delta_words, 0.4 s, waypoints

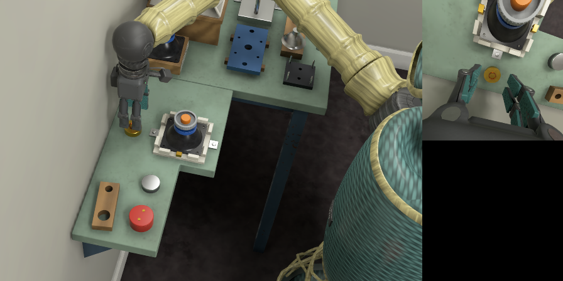R -74 1205 1013, 1 100 0, -18 0 -98, 56. Camera 1273, 7 79 61, 100 -9 0

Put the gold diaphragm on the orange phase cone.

R left 1 down 43 tipleft 1
